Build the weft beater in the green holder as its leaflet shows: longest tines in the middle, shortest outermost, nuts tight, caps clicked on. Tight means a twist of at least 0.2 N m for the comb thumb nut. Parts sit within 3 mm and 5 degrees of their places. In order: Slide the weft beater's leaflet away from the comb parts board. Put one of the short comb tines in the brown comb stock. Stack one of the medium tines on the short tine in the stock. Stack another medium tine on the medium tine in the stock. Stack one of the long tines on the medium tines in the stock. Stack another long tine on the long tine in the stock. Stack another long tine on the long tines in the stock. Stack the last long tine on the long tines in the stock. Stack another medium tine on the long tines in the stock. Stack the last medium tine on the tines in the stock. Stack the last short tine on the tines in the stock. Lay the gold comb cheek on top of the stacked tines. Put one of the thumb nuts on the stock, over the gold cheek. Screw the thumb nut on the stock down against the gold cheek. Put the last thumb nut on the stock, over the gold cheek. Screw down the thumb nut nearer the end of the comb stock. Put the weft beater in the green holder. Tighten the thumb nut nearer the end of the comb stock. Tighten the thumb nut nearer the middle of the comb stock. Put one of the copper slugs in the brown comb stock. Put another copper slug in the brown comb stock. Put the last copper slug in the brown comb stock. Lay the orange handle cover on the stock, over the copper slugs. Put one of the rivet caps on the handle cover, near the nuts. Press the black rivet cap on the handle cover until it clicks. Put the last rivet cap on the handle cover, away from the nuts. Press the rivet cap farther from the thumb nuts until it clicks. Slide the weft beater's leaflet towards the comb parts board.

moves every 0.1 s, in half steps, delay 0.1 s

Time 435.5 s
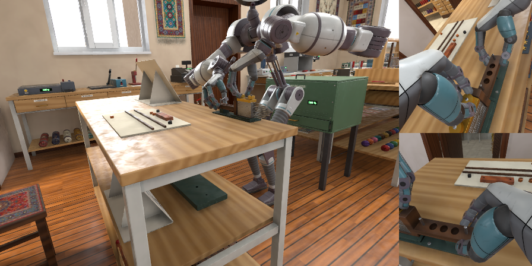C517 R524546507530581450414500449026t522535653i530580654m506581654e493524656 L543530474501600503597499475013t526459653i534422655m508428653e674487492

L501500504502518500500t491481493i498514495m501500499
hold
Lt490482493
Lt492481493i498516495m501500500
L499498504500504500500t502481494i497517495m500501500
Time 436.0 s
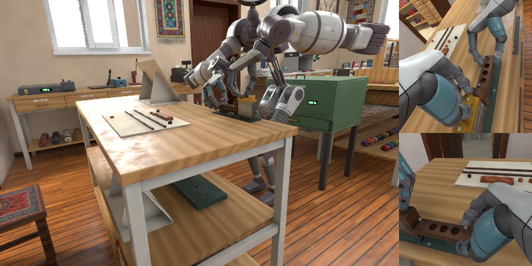C517 R524546507530581450414500449026t521535653i530580654m506581654e493524656 L542530474502600503592500462011t517457651i534421654m509430652e672484490

L499498506500510500500
Rt505532488i499479493 L499498506500518500500e490478490
L499500504500526498500t504482495i498515496
L501500504500532498500t504484495i498514496m501498501
L501500504502532500500t503485496i498513496m501496502
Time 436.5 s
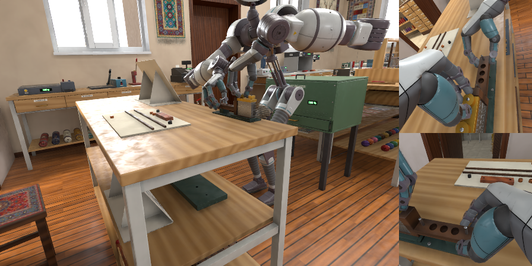C517 R524545507529581450414500449026t521534653i530580654m506581654e493524656 L542530474502600502586500450012t518458652i534421655m508431652e670480488

Rt506534488 L501500506502526500500t501487496m501495502
L501502506502516498500t500488497i499512497
Lt500489497
Lt502489497i499512496m500501500
Lt503489497
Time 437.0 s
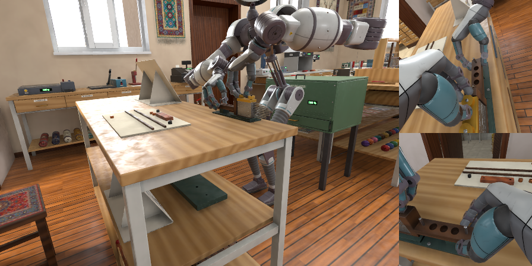C517 R524546507530581450414500449026t522535653i530580654m506581654e493524656 L542530475503600503578500437016t517460653i534423655m509425655e665480486

L502502502500502500500t503490498i498509497
Rt505533488 L502502502500510500500t504490497i498509497
L502502500500522500500t504488497i498510497
L500502500500534500500t504488497
L500502500500542498500t504486497i498512497m500502499
L500502500502544498500t503486496i498512496
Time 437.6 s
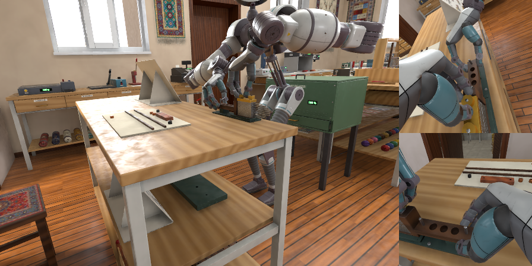C517 R524546507530581450414500449026t522535653i530580654m506581654e493524656 L542530475502600502571500429016t519460653i534422655m509425655e661484486

L500502502502544498500m500502499
L500502502500546498500t501487496i498511496
L500502502500546498500
L500502500500546498500t500486496i498514496m500499500
L502500500500546498500t500484495i499515495m500499500e454502493
